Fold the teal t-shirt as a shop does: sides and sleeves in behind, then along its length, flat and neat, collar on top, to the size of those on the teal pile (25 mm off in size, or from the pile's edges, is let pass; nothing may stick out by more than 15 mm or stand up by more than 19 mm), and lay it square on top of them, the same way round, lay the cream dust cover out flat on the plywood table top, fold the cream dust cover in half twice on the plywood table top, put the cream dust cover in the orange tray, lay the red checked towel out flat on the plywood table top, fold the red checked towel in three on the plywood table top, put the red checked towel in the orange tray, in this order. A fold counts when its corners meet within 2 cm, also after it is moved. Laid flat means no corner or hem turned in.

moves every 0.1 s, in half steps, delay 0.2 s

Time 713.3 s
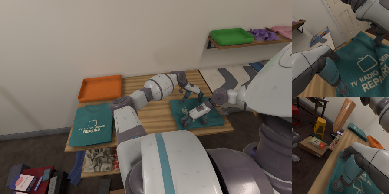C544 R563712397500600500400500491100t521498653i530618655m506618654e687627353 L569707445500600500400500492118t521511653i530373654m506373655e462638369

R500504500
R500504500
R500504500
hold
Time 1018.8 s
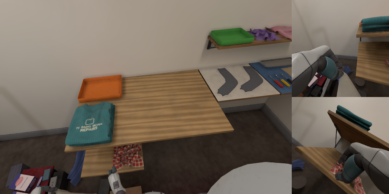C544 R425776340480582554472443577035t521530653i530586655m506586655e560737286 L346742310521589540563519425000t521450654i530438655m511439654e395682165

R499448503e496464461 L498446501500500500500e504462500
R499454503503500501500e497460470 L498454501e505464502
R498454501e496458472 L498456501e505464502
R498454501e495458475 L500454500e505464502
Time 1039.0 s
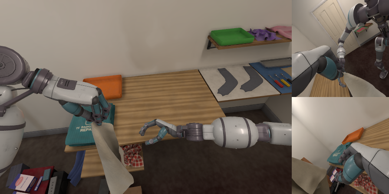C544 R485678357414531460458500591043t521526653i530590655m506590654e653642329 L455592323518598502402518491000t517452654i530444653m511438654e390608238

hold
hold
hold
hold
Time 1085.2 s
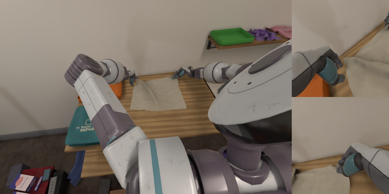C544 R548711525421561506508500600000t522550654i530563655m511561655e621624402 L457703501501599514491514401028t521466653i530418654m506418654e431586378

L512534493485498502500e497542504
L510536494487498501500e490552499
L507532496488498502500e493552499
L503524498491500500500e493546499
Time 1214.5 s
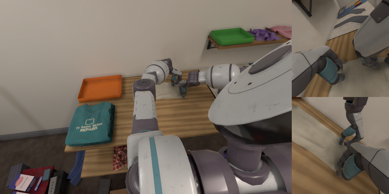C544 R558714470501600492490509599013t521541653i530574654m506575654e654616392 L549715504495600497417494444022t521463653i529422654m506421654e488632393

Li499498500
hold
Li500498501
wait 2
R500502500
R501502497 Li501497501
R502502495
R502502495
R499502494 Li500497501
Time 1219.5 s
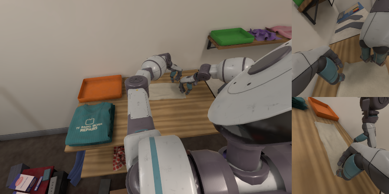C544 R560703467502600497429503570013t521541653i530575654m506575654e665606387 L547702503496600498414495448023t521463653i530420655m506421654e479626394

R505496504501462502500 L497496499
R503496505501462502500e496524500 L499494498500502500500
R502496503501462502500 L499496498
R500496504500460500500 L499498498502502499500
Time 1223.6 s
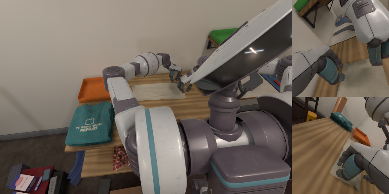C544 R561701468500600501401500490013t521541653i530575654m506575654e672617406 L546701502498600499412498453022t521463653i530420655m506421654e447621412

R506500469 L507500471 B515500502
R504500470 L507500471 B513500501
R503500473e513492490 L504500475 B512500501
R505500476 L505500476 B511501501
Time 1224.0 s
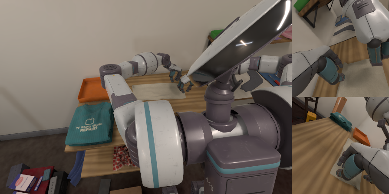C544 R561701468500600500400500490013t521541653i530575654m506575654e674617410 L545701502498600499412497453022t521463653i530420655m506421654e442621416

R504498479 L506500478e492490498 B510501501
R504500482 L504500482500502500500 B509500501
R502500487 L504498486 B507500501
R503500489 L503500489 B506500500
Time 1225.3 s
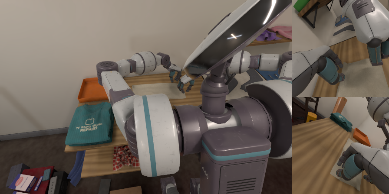C544 R561701468500600500401500490015t521540653i530576654m506576654e676616414 L546701501498600499411498455024t521464653i530420655m506420654e439620421

R487514505499500503500t500491500i500509500m500509500 L516512496501524497500
R487518505 L516516496501526497500
R489520504 L516520496499526498500
R488522502 L513522495499526498500
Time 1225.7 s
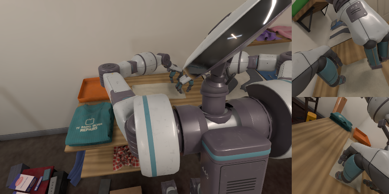C544 R558703469499600500401499490037t521529653i530587654m506587654e674618415 L548702501499600500405499468040t521472653i530412655m506412654e442625421

R486528503 L513528495500524500500e526522506
R488534502 L512532493500520500500
R494532501 L507532496500514500500
R498524501e495506503 L502528499
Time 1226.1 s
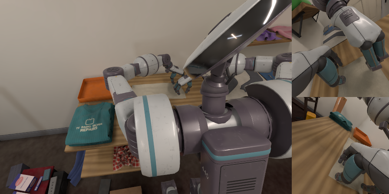C544 R555708470499600499401499490040t521528653i530588654m506589654e671621417 L551708499500600500401500485040t521472653i530412655m506412654e447631422

R498516501 L502522499
R497510499 L500514500
R499506498 L500508500
hold
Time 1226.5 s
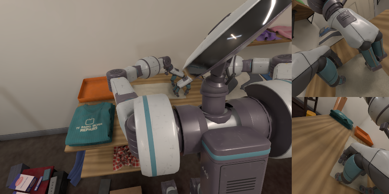C544 R555713470499600500401499490040t521528653i530588654m506589654e670622417 L552713499500600500401500490040t521472653i530412655m506412654e449634422

hold
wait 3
L497500499
hold
hold
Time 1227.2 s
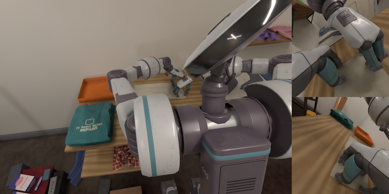C544 R555713470499600500401499490040t521528653i530588654m506589654e670622417 L552713499500600500401500490040t521472653i530412655m506412654e449634422

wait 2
R500504500 L500502500
R500506500 L500506500
R500508500 L500508500
R500508500 L500508500
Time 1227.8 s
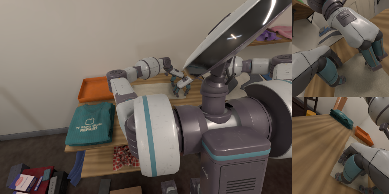C544 R555714470499600500401499490040t521528653i530588654m506589654e670623417 L552714499500600500401500490040t521472653i530412655m506412654e449634422

R500508500 L500508500
R500508500 L500508500
L500508500
L500510500
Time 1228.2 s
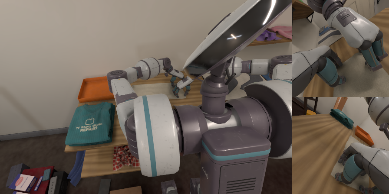C544 R555715470499600500401499490040t521528653i530588654m506588654e670623418 L552715499500600500401500489040t521472653i530412655m506412654e449635422

L500510500500502500500
Rt501500500 Lt501500500i500499500
hold
Lm500499501
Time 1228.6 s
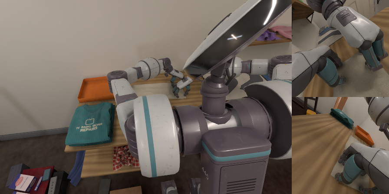C544 R555715470499600500401499490040t521528653i530588654m506588654e670623418 L552715499500600500400500490040t521473653i530412655m506412654e450635422

hold
Rm500500501 L500508500
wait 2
Rt501503500i500497500m500497500 Lt500497500i500503500m500503500
Rt500505500i500496500m500495500 Lt500495500i500504500m500505500
Ri500496500m500495500 Li500504500
Rt500505500i500496500m500495500 Lt500495500i500504500m500505500
Rt500506500i500496500m500495500 Lt500496500i500504500m500505500
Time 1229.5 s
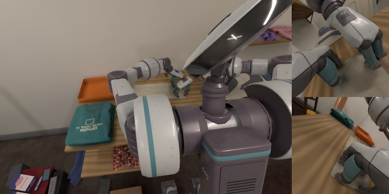C544 R555715470499600500401499490035t521528653i530584654m506584654e670623418 L552715499500600500400500490034t521470653i530415654m506416654e449635422

Ri500496500m500495500 Lt500496500i500505500m500505500
Rt500506500i500496500m500495500 Lt500495500i500505500m500505500
R500506500t500507499i500496500m500495500 Li500505500m500505500
R500508500t500507499i500496500m500495500 Lt501495500i500505500m500505500
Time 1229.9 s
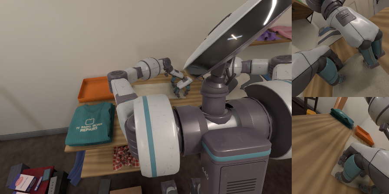C544 R555715470499600500401499490027t521531654i530580654m506578655e670623418 L552715499500600500400500490026t521467653i530420655m506422654e450635422

Rt501507499i500495500m500495500 Lt501495500i500505500m500505500
Ri500495500m500495500 Lt500494500i500505500m500505500
Rt500506500i500495500m500495500 Lt500494500i500505500m500505500
Rt500506500i500495500m500494500 Lt500494500i500506500m500505500
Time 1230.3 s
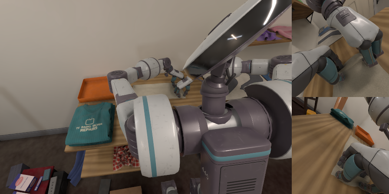C544 R555715470499600500401499490017t521535653i530574655m506572655e670623418 L552715499500600500400500490016t521463654i530426655m506428654e450635422

Rt500506500i500495500m500494500 Lt500493500i500506500m500505500
Rt500508499i500495500m500494499 Lt501493500i500506500m500505500
Rt500508499i500495500m500494499 Lt501497499i500507499m500505500
Rt501508499i500495500m500495500 Li500507499m500505500
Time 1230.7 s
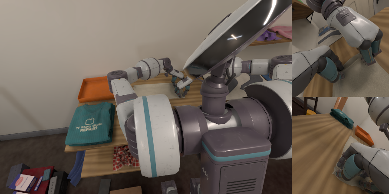C544 R555715470499600500401499490007t521539654i530568655m506566655e670623418 L552715499500600500400500490004t521458654i530432655m506434655e450635422

Rt501507499i500495500 L500508500t501490497i500506498m500502499
Rt501503500i500495500 L498508501t503475492i499514494m501505496
Rt502517495i500491496m501494497 Lt504463485i499521489m501509494
Rt504532488i499482491m501489494 Lt505461482i498524487m501512493
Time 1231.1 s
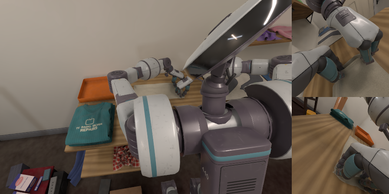C544 R555714470499600500401499490001t520541654i530563655m506562655e670623417 L552715499500600500400500490000t521455653i530436655m506436654e449635422

R503508501t506544481i499476488m501486492 Li499525487
Rt506542481i498480489 L499510503
Lm501511494
Rm497488493 L498508501
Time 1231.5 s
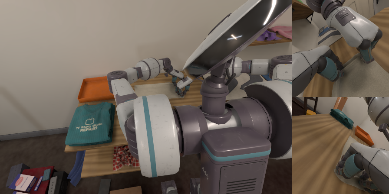C544 R555714470499600500401499490000t519545654i530555652m510560654e670623417 L552715499500600500400500490000t522452653i531434655m506437654e449636422

Lm501511494
hold
hold
hold
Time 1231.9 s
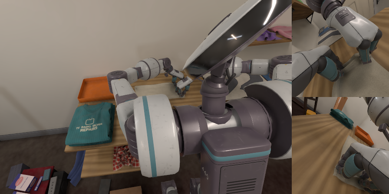C544 R555715470499600500401499490000t518550652i530557653m504559653e670623417 L552715499500600500400500490000t522452653i531434655m506437654e449636422

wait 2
R499508498t509534484m503491495
hold
Rm503491495
R502508499
hold
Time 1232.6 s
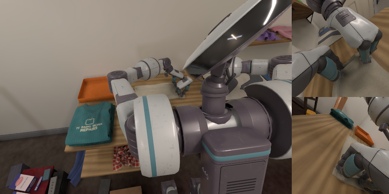C544 R555715470499600500401499490000t518551652i530557653m504557653e670623417 L552715499500600500400500490000t522452653i531434655m506437654e449636422

hold
R501510497
hold
hold
R502508499
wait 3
R501504497 L498504501
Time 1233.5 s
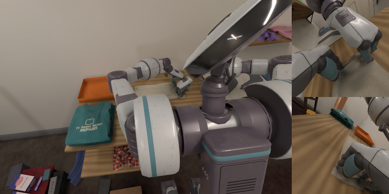C544 R555715470499600500401499490000t519550652i530558653m507558654e670623417 L552715499500600500400500490000t522452653i531434655m506437654e449636421

R499498498 L497498502
R497488499498502501500 L495488503
R495478498 L493476504501498502500t504464483
R492468498m500489493 L492466502
R490464499 L490462499
R490466499499500498500e495478507 L488466500
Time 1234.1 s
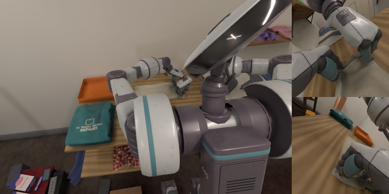C544 R554712470498600500400498491000t519551652i530558653m507558654e671622417 L551712499500600500401500490000t522451653i531434655m506438653e448633422

R489472501 L488470500i497527487
R489478501499500498500m501490494 L491478500
R493486499t505516495i499494497m500500498 L493486499
Lt504464483i497527487
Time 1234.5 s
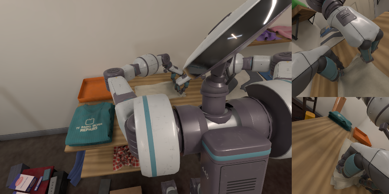C544 R552705470499600499400499491000t518551652i530558653m506558654e670618419 L548705499500600501401500489000t523451653i531434655m506439653e445630421

R500498500t504511496i499497498m500501499
Rt504512495i499495497m500499499
Rt503510495i500495497m500499499 Lm501510495
Rt503506497i500498499m500501500
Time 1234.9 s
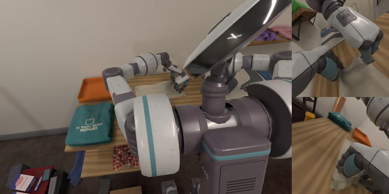C544 R551703470499600499400499491000t518552652i530561654m506561653e670618419 L548703499500600500401500489000t522451653i530434655m506439653e444630421

Rt502498500i501503501m500503501
Rt501497500i500504501
Rt501495501i501506502m499505502 L500502500
R504500503t501487501i501514502m499513501 L503506501e504496503
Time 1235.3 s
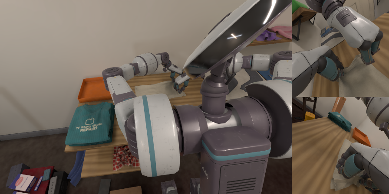C544 R551703470499600499400499491000t519550651i531563654m505564654e670618419 L548704499500600500401500489000t522451653i530434655m507439653e444630421

R507500505501500502500t501478501i500522501m500520500 L504510500
R511502508t501477501i499525500m500524500 L505514502
R514504508501498502500t501485500i499517499m501517500 L505518502499502498500
R515502510502498503500 L506520503
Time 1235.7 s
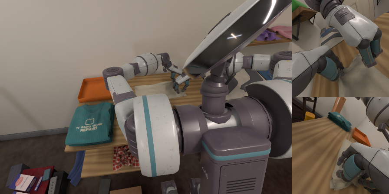C544 R552703470499600500400499491033t520530653i531585655m505583655e670618418 L549705499499600500401500489000t522451653i530434655m507439653e445630421

R513504511500500504500t500498500i499501500 L505524504
R513504511 L506524503
R512504509t500500501 L505522504
R511504508501500502500t501501501m500499500 L505520504
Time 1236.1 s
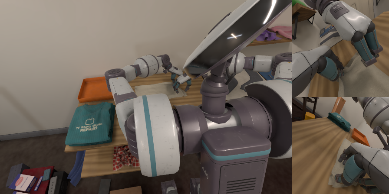C544 R555704473496600500401496490048t521523653i530592655m506592655e672620417 L550710500500600500400500490000t522451653i530434655m507439653e448633421

R509504504 L502518503
R506504503 L501514502
L499508503
hold
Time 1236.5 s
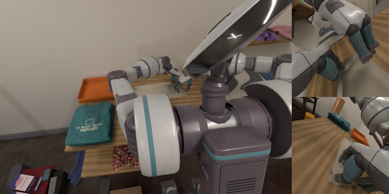C544 R557705474495600500401495490047t521524654i530592655m506591655e673621416 L550713501500600500400500490000t522451653i530434655m507439653e449635421

R500500500
hold
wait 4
R502502503499500503500t500504500i500495500m500496500
R504506507t500506500i500493500m500494500
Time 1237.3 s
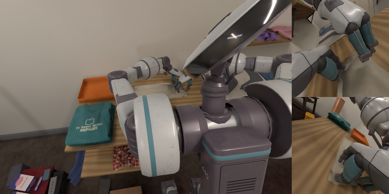C544 R557705474495600500401496490046t521524654i530592655m506591655e673621416 L550714501500600500400500490000t522451653i530434655m507439653e450636421

R506510510498500505500i500493500m500494500
R507512512498500508500t500505500i500495500m500494500
R507514512499500510500t500503499i500496499m500498499
R507518512499500510500t501514496i500490497m500495498e502518495
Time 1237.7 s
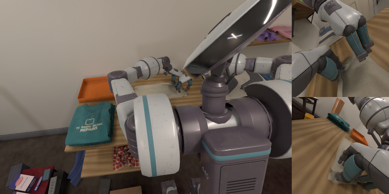C544 R558706476492600499401492490033t521530654i530584655m506585655e673623415 L550714501500600500400500490000t522451653i530434655m507439653e450636421

R503520510499500507500t500502500i500499500m500499500
R501522506500500504500t500505499i500497499m500498500
R499520503t501510498i500494498m500496499
R499518503t500497501i500503501m500501501
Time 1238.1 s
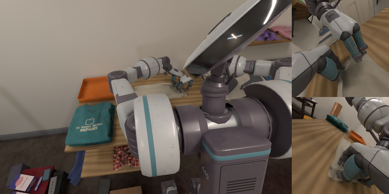C544 R559710478486599498401486490023t522537652i530579654m506582654e673627414 L550714501500600500400500490000t522451653i530434655m507439653e450636421

R499514503500500500500m500502501
R500510500t499491502i500507502
R500506500
R500502500
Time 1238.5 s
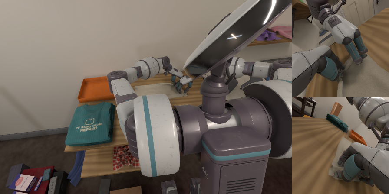C544 R558713478486599498402486490026t522535653i530582655m506582655e672629414 L550714501500600500400500490000t522451653i530434655m507439653e450636421

hold
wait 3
R500502500
R500504500
hold
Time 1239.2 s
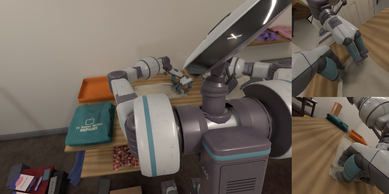C544 R558714478486599498401486490028t521534653i530582655m506582655e672629414 L550714501500600500400500490000t522451653i530434655m507439653e450636421

R500504500
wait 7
R499502498t500499501
R499502494
R500504491
R501504490t500499500
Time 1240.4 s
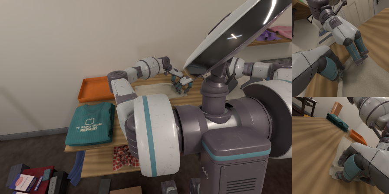C544 R558714478486599499401486490028t521534654i530582655m506582655e672629414 L550714501500600500400500490000t522451653i530434655m507439653e450636421

R504504491
R504504491
R504504491t501498500
R501504490
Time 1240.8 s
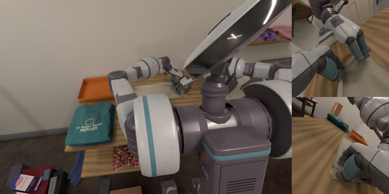C544 R559714476486599499401486490027t520534653i530582655m506582655e673629413 L550714501500600500400500490000t522451653i530434655m507439653e450636421

R501504490t502498500
R501504490
R504502491
R502504492
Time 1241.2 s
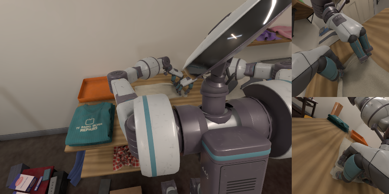C544 R559714474486599499401486490028t520534653i530582655m506582655e674629412 L550714501500600500400500490000t522451653i530434655m507439653e450636421

R502504492t502499501
R501504490
R502504492
R502504495
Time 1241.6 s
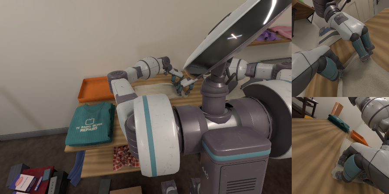C544 R559714472486599499401486490028t521534653i530582655m506582655e675629411 L550714501500600500400500490000t522451653i530434655m507439653e450636421

hold
Rt503498500
hold
R500506500499500498500
R500506500500500496500
R497508499500500491500
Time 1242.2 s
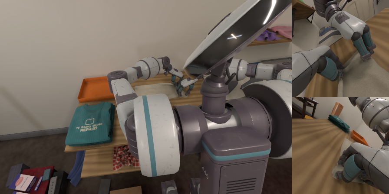C544 R559714472487599499401487490027t521534653i530582655m506582655e675629411 L550714501500600500400500490000t522451653i530434655m507439653e450636421

R497508499501500490500t503497501
R497508499501500490500
R499508498500500491500
R499508498501500493500
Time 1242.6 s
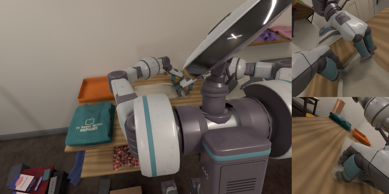C544 R559714472493600499401493490027t522534653i530582655m506582655e674627414 L550714501500600500400500490000t522451653i530434655m507439653e450636421

R499508498500500496500
Rt502497501
hold
Rt502497501
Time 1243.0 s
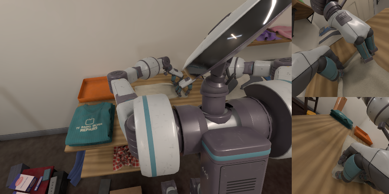C544 R559715472497600500401497489028t522534653i530582655m506582655e672625415 L550714501500600500400500490000t522451653i530434655m507439653e450636421

hold
R502508499
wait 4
Rt502496501
hold
hold
Rt500502500i500496500m500496500
Rt500505500i500494500m500494500
Ri500494500
R502508499t500505500i500494500m500494500
Rt500505500i500494500m500494500
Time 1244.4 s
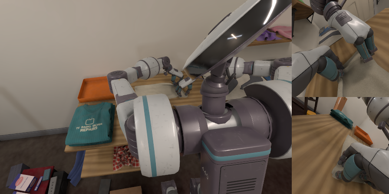C544 R559715472497600500401497490021t521536653i530578655m506578655e672625415 L551714500500600500400500490000t522451653i530434655m507439653e450636421

Rt501505500i500494500m500494500
Rt501505500i500493500m500494500
Rt501501499i500493499m500494499
Ri500492499m500493499
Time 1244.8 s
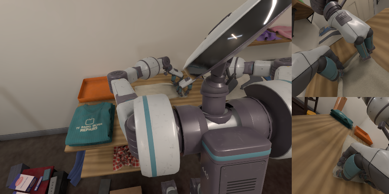C544 R559714472497600500401497490011t521540654i530572655m506572655e672625415 L550714501500600500400500490000t522451653i530434655m507439653e450636421

Rt501501499i500493499m500493499
Ri500494500m500498499
Rt501508498i500496498m501496498
Rt503523493i499487494m501491495
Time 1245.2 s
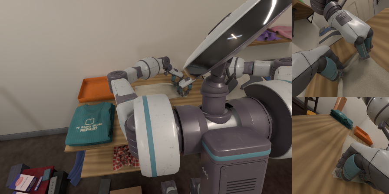C544 R559714472497600500401497489007t521538653i530564655m505567656e672626415 L550714500500600500400500490000t522451653i530434655m507439653e450636421

Rt505536486i498479489m501486493
Rt505536485i499483490m501485493
R500506500i498482490
R500506500
